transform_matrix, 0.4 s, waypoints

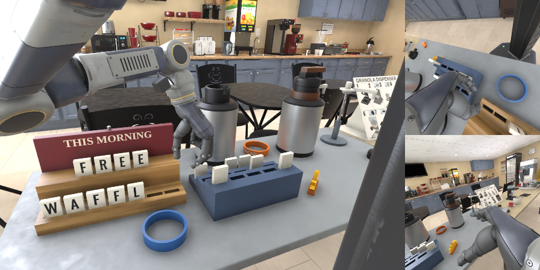R 299 -304 1049, 52 62 -58, 85 -45 28, 96, tips 15 -12 123, 21 106 124, 4 106 125, -13 107 122, -28 104 102. L 357 218 898, -4 31 -95, 5 95 31, 30, tips 15 -24 124, 24 -69 125, 6 -69 125, -10 -41 65, -21 -39 59. Base. Camera -141 107 1173, 91 14 -39, 16 -99 2
right matrix: 0.088 0.847 0.525 0.299 0.639 -0.452 0.622 -0.304 0.764 0.281 -0.581 1.049; gripper: 0.096; thumb: 0.015 -0.012 0.123; index: 0.021 0.106 0.124; middle: 0.004 0.106 0.125; ring: -0.013 0.107 0.122; little: -0.028 0.104 0.102
left matrix: -0.998 0.054 -0.042 0.357 0.038 0.950 0.310 0.218 0.056 0.308 -0.950 0.898; gripper: 0.030; thumb: 0.015 -0.024 0.124; index: 0.024 -0.069 0.125; middle: 0.006 -0.069 0.125; ring: -0.010 -0.041 0.065; little: -0.021 -0.039 0.059
base: 0.000 0.000 0.000

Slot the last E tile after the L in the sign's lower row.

right matrix: 0.087 0.846 0.525 0.299 0.639 -0.452 0.622 -0.304 0.764 0.282 -0.580 1.049
left matrix: -0.899 -0.413 -0.147 0.389 -0.438 0.864 0.247 0.170 0.025 0.286 -0.958 0.900; ring: -0.010 -0.040 0.066; little: -0.022 -0.039 0.060
